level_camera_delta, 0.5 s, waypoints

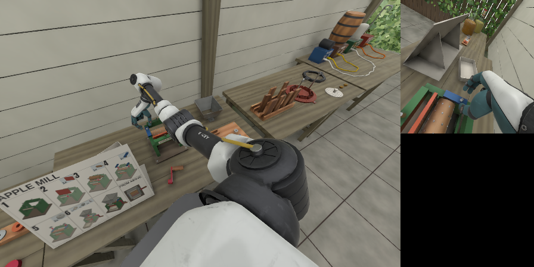R -295 558 492, 9 98 -17, -89 1 -45, 31, tips 15 23 124, 24 70 125, 6 70 125, -10 40 66, -21 40 59. Base. Head -50 51. Camera 1495, 1 79 62, 100 -1 0

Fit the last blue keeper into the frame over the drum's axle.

R500495500500500500499t500500500i500500500m500500500r500500499l500499501 B500500500 E500500
